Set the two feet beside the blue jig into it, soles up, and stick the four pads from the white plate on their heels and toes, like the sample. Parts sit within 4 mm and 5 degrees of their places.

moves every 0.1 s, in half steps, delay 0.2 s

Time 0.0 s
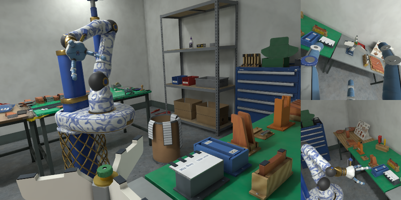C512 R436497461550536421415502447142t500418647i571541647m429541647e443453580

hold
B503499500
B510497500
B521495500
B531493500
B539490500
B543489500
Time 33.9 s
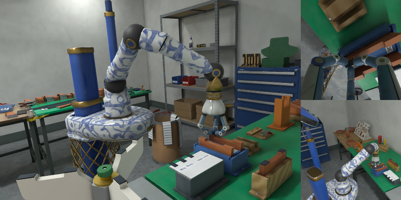C512 R560580450500600500460500409016t500483632i513507631m487508632e489479457

Ri503502500m497502500
Ri503502501
hold
hold
hold
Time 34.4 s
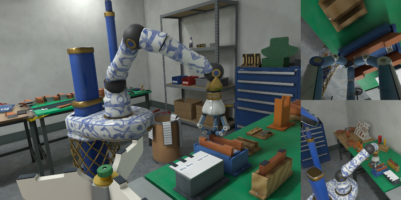C512 R560580450500600500460500409021t500481632i515509631m484509632e489479457

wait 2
R500496500
R499492502t500503500i498499500m502499500
R499490502t500505500i496498500m504498500
R497494503t500505500
R497496503t500504500i496498500m504498500
R495498503t500504500i496498500m504497500e499492507
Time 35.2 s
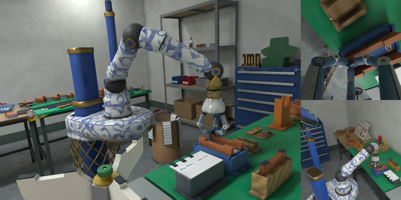C512 R560578450500600500460500409018t500484632i515509632m485509632e488478458

R495496503t500504500i496498500m504497500
R496496505t500504500i496497500m504497500
R496498505t500504500i496497500m504498500
R497498503t500504500i496497500m504498500
R497498503t500504500i496498500m504498500
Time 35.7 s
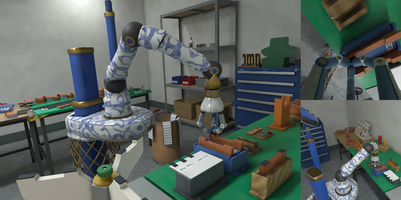C512 R559578451500600500460500409005t500490632i509505632m491505633e488476459

R499500502t500501500i499500500m501500500
R500508500t500502498i496498497m504498497
R500514500t500503498
R500518500
R500522500
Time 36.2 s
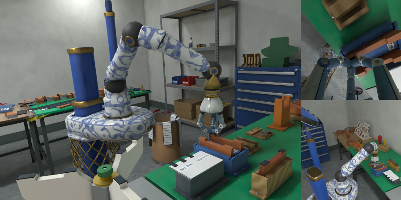C512 R559578452500600500460500409000t500492633i507504633m493504633e488476459

R500526500t500508495i490494492m510494492
R498532499t500513491i483490486m517490486
Rt500514490i481489484m519488483
Rt500513492i482489486m519489485
hold
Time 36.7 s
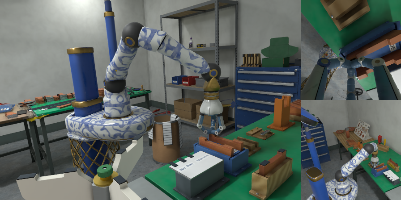C512 R559580452500600500460500409000t500494630i506504630m494504630e488477458

hold
R501516498
R500504497m518489486
R494484489t500507495i489493491m512493490
R483468477t500495500i501500498m499500498
R462470452t500487502i511506501m490506501
R444486430500498500500t500487502i511507502m489507502
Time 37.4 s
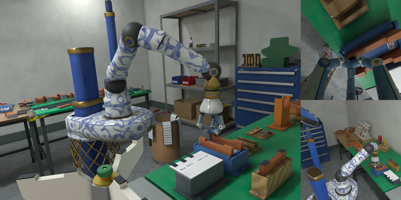C512 R558578450500600500460500409000t500494631i506503631m494503631e487477458

R436500415
R434502414
R434502417500498500500m498501500
R436506421i501500500
R444518430
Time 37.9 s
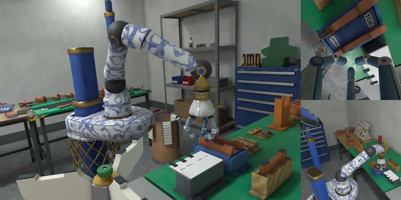C512 R543575431500600500460500408023t500481633i517510632m483510633e475475454

R456528444
R472532462
R484530478
R492520491e504506495
R495512496
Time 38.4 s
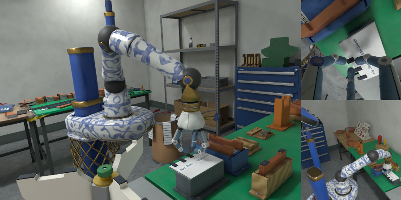C512 R532581417500600500461500408024t500480633i517510632m483510633e467480448

R498504499
hold
hold
hold
hold
R500504500
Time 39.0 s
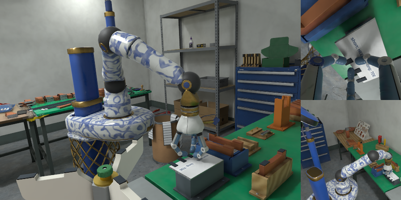C512 R531583416500600500461500408024t500480633i517510632m483510633e468481448

R500510500
R502512501
R502512501
hold
hold
Rt500502500i498499500m502498500
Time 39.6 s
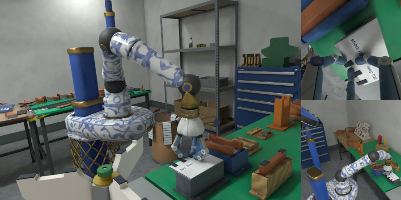C512 R531585416500600500461500408024t500480632i517510632m483510632e468482447

Rt500505500i496498500m504497500
hold
Ri497498501m503498501
Rt500500499i499499499m502499499
Rt500501498i498499498m504498497
R498504499
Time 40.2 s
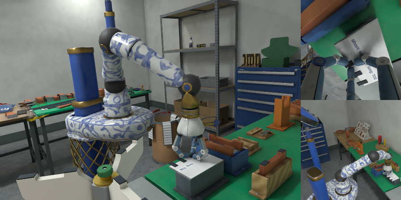C512 R531585416500600500461500408016t500484632i513508632m486508632e468482447

Rt500503499i497498499m504497498
hold
hold
hold
hold
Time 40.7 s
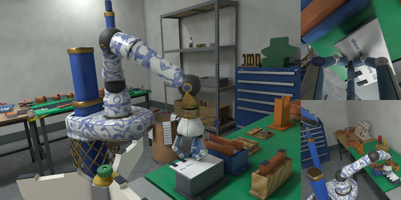C512 R531585416500600500461500408014t500484631i511506630m486508632e468482447

R498494499i501501500
R500484500t500502500m503498499
R503470505i502501501m502497499
R509458513m501497499
R524458534m500497499
R536464553t500501499
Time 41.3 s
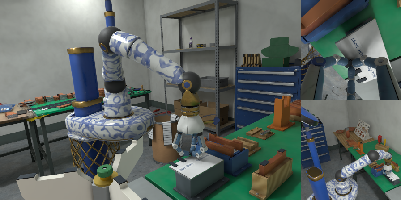C512 R531583416500600500461500408013t500484632i511506630m487509632e468480448

R549480572500498500500
R552494577m501498499
R548504570
R541508559
R529510543
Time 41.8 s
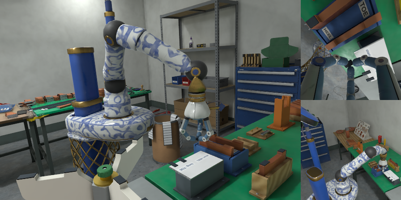C512 R541575430500600499462499408015t500484633i512507631m486508632e473475453

R519512527
R509510513
R503508505
R502502501
hold
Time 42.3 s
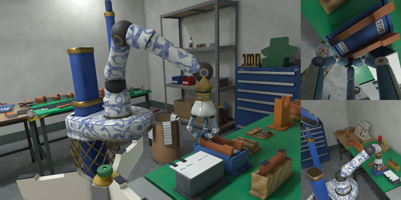C512 R548578441500600500462500408015t500484633i512507631m486508632e479475455

hold
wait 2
R500502500500502500500
R500504500500506500500
R500506500500506500500
R500508500500504500500m500499499
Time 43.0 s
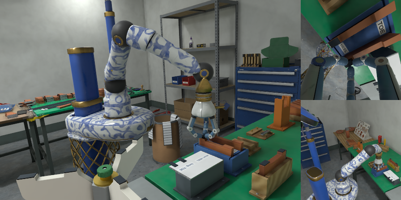C512 R548578441500600500461500408015t500484633i512507631m486508632e479475455

Rt500501500m500499500
Rt500499500m499500500
Rt500498500i501501500m499501500
Rt500497500i502501500m498501500
Rt500497500i503502500m497502500
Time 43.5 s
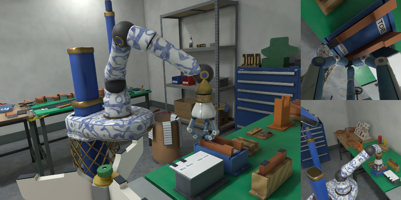C512 R548579441500600500458500409015t500484632i512507631m486508632e479476455

Ri504502500
Ri503502501
Ri503502501
hold
hold
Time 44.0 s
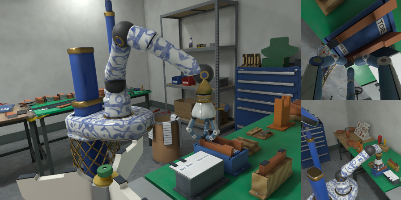C512 R548580441500600500458500409022t500480632i515509631m483510632e479476455

hold
R500494500i500500501
R500490500t500503500i498499501m502499500
R499492502t500505500i496498500m504498500
R497496503t500505500i496497500m504498500
R496496505t500504500i496497500m504498500
R496496505t500504500i496497500m504498500
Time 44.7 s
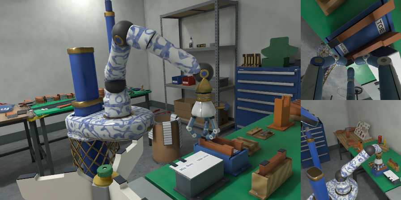C512 R548578441500600500458500409022t500482632i516510633m483509632e479475455

R495498503t500504500i495498500m504498500
R495498503t500504500i495498500m504498500
R496498505t500504500i495498500m504497500
R496496505t500504500i495497500m504497500
Rt500504500i495497500m504497500
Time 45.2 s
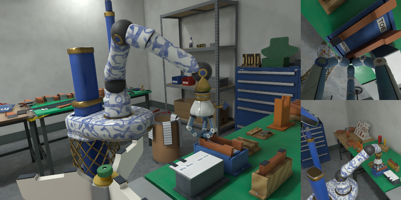C512 R547578442500600500458500409007t500489632i509506633m490506633e478474456

R500500500t500505500m505498500
R500508500t500503498i496497497m504498497
R500514500t500503498i495497496m505498497
R500518500t500504497m505497496
R500522500t500504498
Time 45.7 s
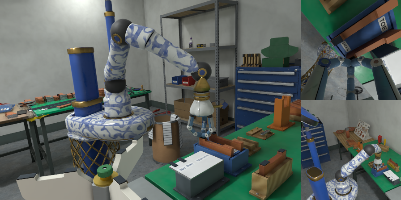C512 R547578442500600500458500409000t500493634i506504635m493504634e478474456

R500526500t500506497i492495495m508496495e511508499
R500532500t500511493i485491489m515491489
Rt500516488i480487481m521488481
Rt500515490m520488483
hold
